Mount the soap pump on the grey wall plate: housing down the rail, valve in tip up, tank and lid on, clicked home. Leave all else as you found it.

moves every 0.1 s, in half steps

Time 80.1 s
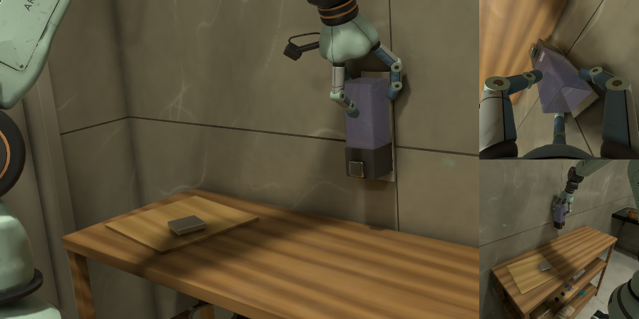C514 R547547527527593527563462568068t500460644i537522646m464522646e458457474

Rt500493503i504502501m496502501
Rt500497501i501500500
hold
R493496491t500488500i509505500m490505500
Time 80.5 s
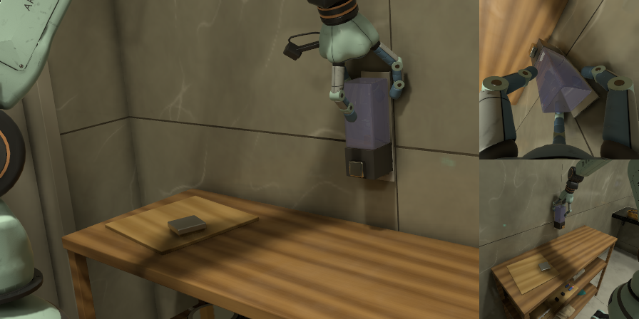C514 R547547527527593527563462568078t500453646i541524646m459524647e458457474

R477492475t500484500i514508500m486508500
R460488458
R445482447
R437488449499502502500
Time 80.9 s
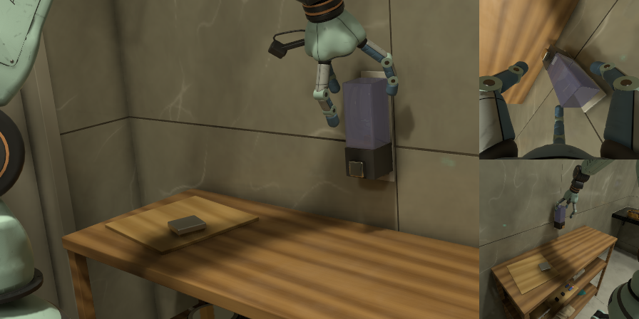C514 R539544519527592527563462568108t500438646i554531647m446531647e450452469

R432504465498504503500m499500500
R430522489494508506500
R428538516493510508500
R426548531494510510500
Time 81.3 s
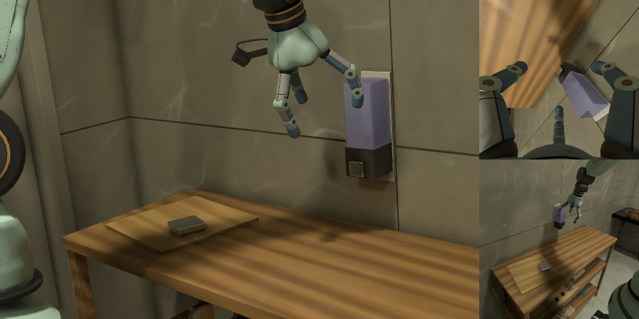C514 R523548516525594523568466565110t500438646i554531646m445531647e441447466

R426554535494510510500
R425556537492512509500
R424554539492512509500
R426556540494512510500
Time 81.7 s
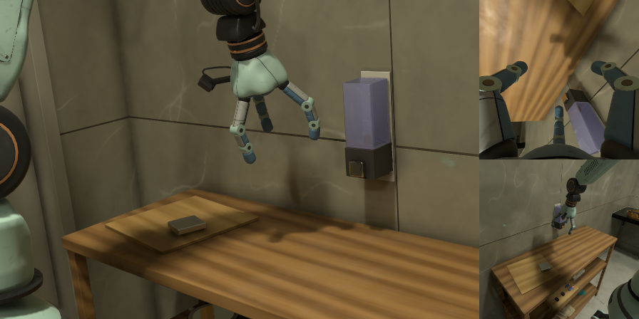C514 R507561525520596517575474560110t500438646i554531646m445531647e440448470

R427556538494512510500
R424556539494512510500
R426554540494512510500
R426554540494512510500
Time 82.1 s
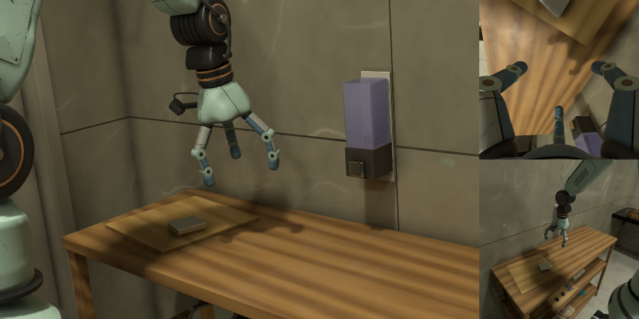C514 R490573533515598510582482554110t500438646i554531646m445531647e442451478

R427556538495512509500
R427556538495512509500
R424554539494512510500
R430550536495510509500
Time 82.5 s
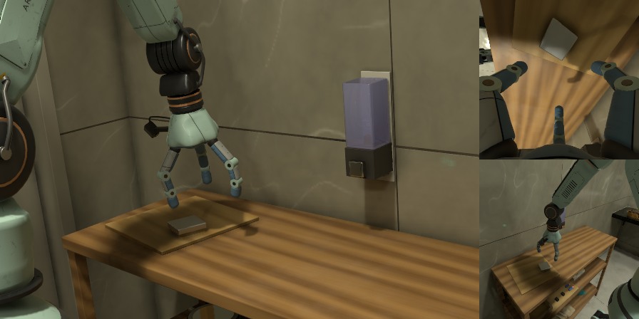C514 R474585542509600504588490547110t500438646i554531646m445531647e442457489

R441542530498506508500
R454532524499504506500
R468520516
R481512509499502502500
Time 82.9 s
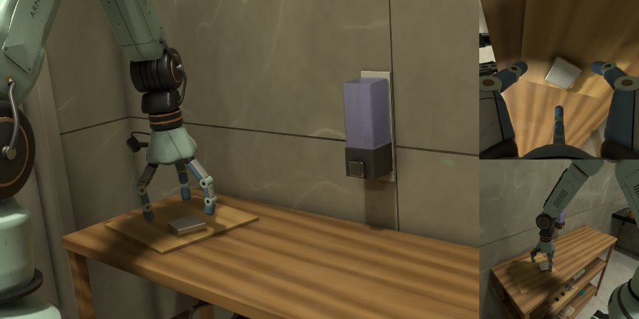C514 R463592547505600502590494544110t500438646i554531646m445531647e441461496

hold
R499502502
R500500500
hold
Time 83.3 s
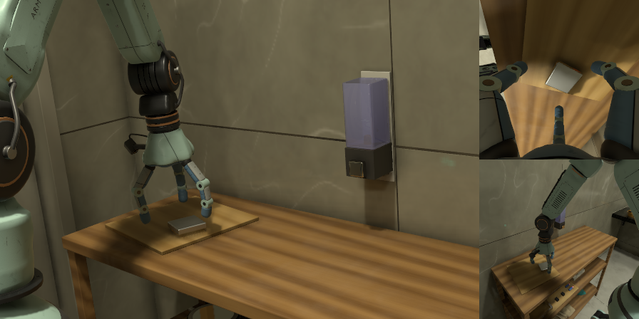C514 R462593548505600502590495543110t500438646i554531646m445531647e441462497

R500506500t500512500i489494500m510495500
R500520500
R500528500t500510500i489494500m510495500
R500530500t500504500i489494500m510494500
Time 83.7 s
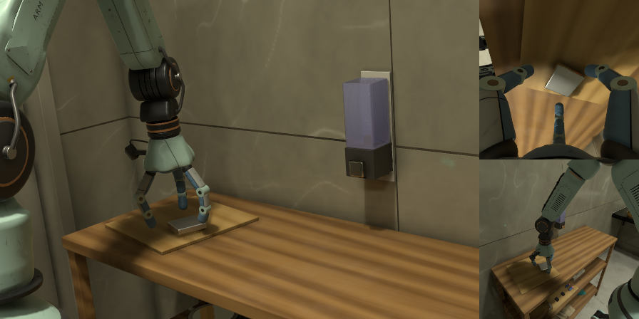C514 R462597548505600502590495543088t500449646i544526646m454527647e442463499

R500524500t500503500i490494500m510494500
R500518500t500504500i490494500m510494500
R500512500t500511500i490494500m510494500
Rt500512500i490494500m511494500
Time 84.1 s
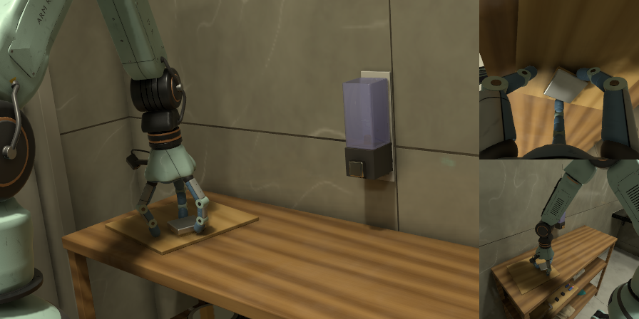C514 R462601548505600502590495543068t500455646i534519647m464520647e443466502

Rt500512500i501501500m500500499
R500502500500502500500t500512500
Rt500512500
Rt500512500m500501500
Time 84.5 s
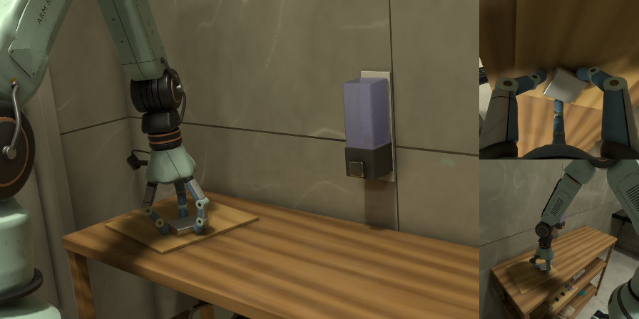C514 R462601548505600502590495542058t500471647i536520647m464520646e443466502

Rt500500499i495498499m504498499
Rt500504497i485492496m514493497
Rt500512493i475486491m525486492
Rt500519491i469483486m531484487
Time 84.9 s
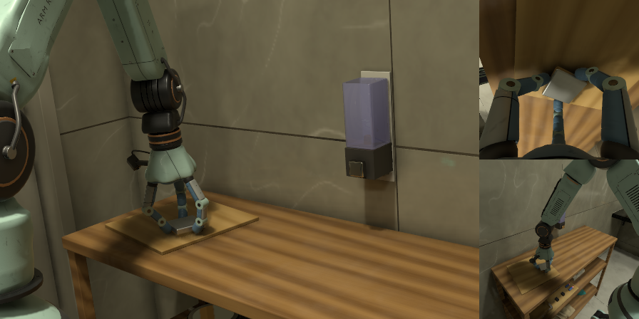C514 R462601548505600502591495542051t500475645i533517646m466517646e443466502

Ri470485487
Rt500517492i470486487
hold
R500492500
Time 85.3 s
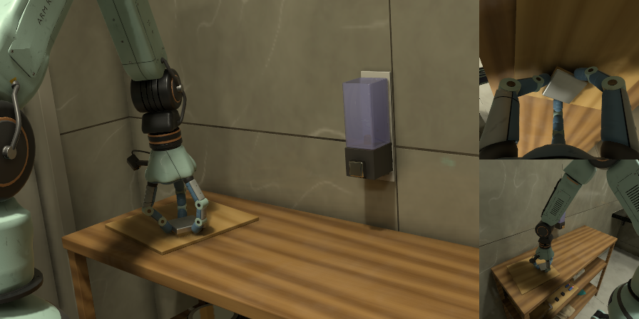C514 R462601548505600502591495542050t500476644i533516646m466517646e443466502

R500476500i470487487
R501456498
R501436498
R510424494502498501500
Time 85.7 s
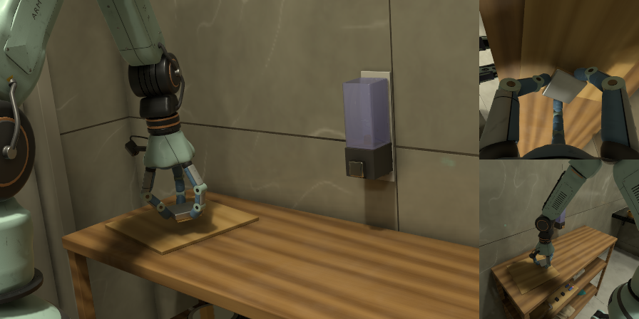C514 R463592548505600502590495542050t500476644i533516646m466517646e441461496

R528422488502496501500
R547426479500492500500
R563432472498490499500
R573436466500490500500
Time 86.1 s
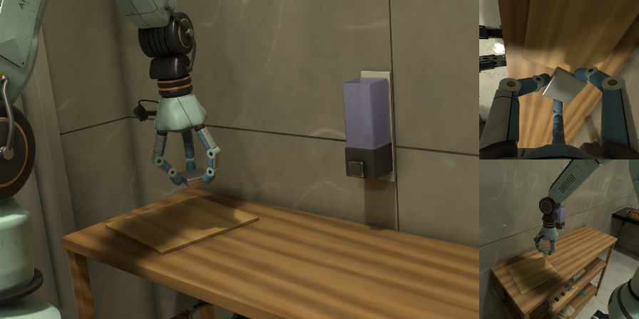C514 R472576544505600503588494547050t500476644i533516646m466517646e440454485

R576438466500490500500t500516493i469487487m531487488
R576438466501490498500
R575440467501488498500
R575440467498488499500
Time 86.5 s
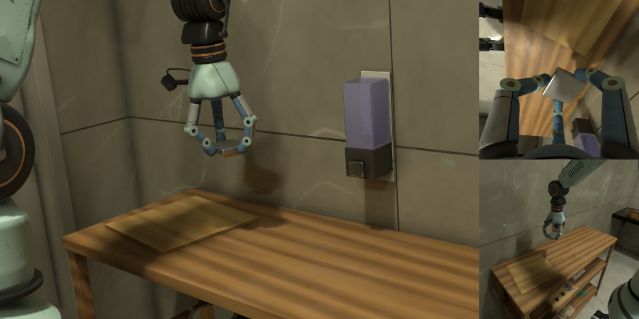C514 R488562536505600505584494554050t500476644i533516646m466517646e441451477

R577440468498490499500
R578438467501490498500
R576440466501490498500
R574440465499488497500
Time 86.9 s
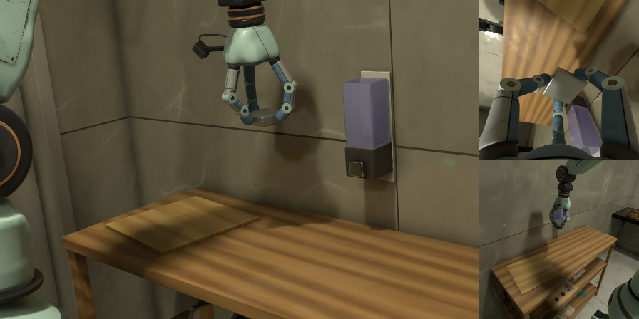C514 R505548528505600505579493561050t500476644i533516646m466517646e443450473

R575440467499488497500
R577440468500490500500
R577442468500490500500
R578452478501490498500t500515493i468488487m531487487
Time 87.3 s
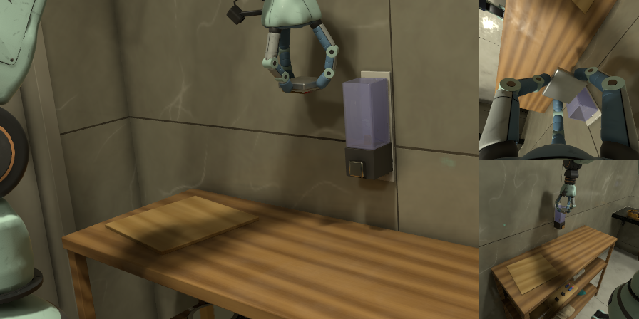C514 R522535520504600506574493567050t500476644i533516646m466517646e448451471

R580468494501492498500
R580488510498494499500
R571504521498496499500
R556510523
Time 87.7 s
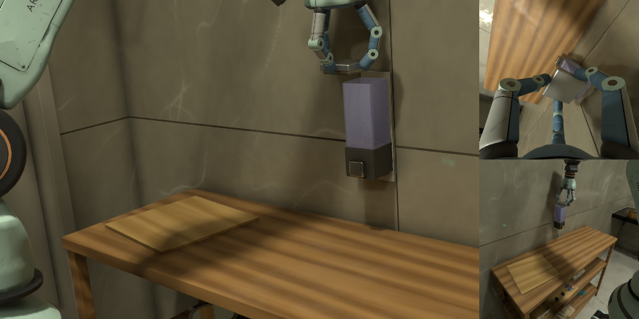C514 R538531521504600506570493571050t500476644i533517646m466517646e460459476

R538508518501498498500
R522504510
R509502505m532488487
hold
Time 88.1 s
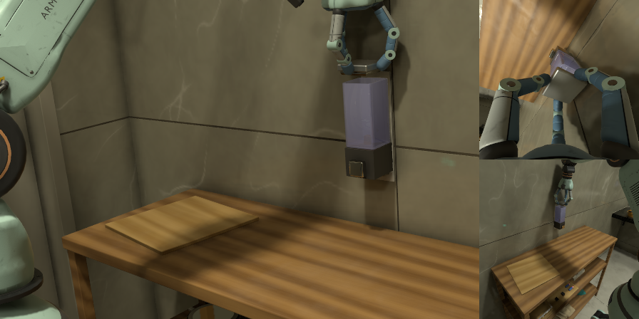C514 R544532524505600506570492571050t500476644i533517646m466517646e465464478

R500500500
hold
R503502502
R507508509497498501500
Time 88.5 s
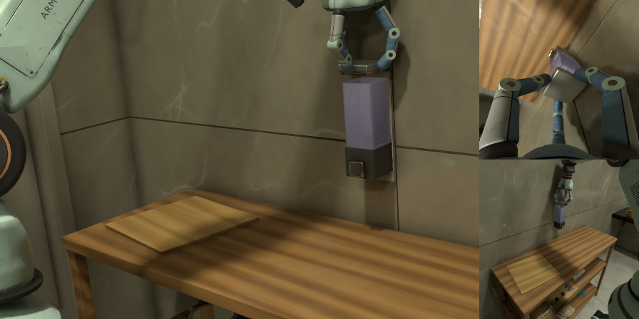C514 R544532524505600506570492571050t500476644i533517646m466517646e466464478

R508512510
R506514506
R501512503
R501510503
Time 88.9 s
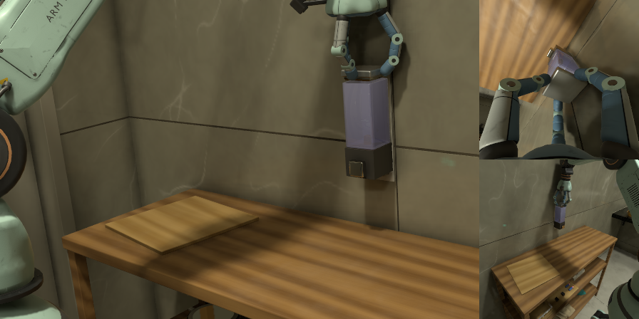C514 R546535525504600505569493572050t500476644i533517646m466517646e467466480

R502508504
R502508501
Rt500514494i468489486
hold
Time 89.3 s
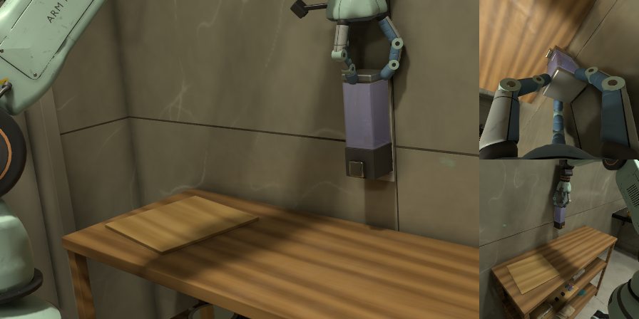C514 R546537526504600505569493572050t500477644i533517646m466517646e468466480

hold
R501508498
R501514498
R501516498
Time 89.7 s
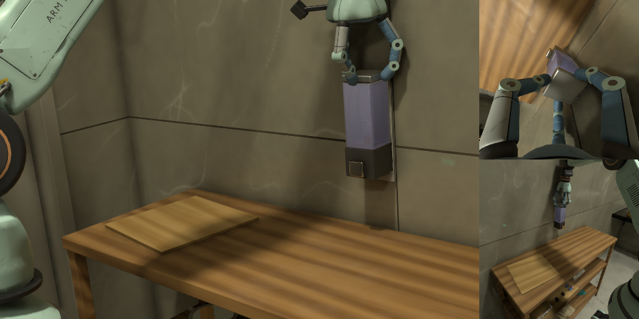C514 R546537526505600505569493572050t500477644i533517646m466518646e468466480

R501520498
R501524498
R501524498
R501524498t500515493i470484487m529485488
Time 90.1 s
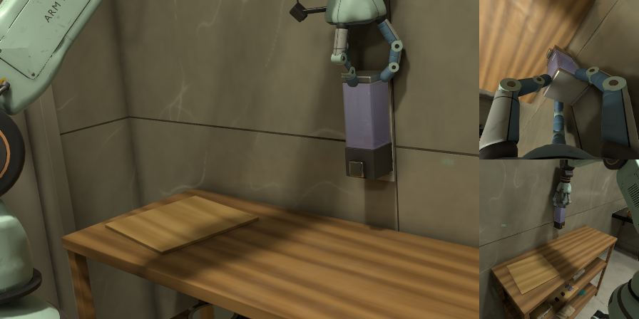C514 R546538526506600506569492572049t500478643i533518645m467518645e467466480

R501524498
hold
hold
R501516498499500502500t500507497i484492496m515492496
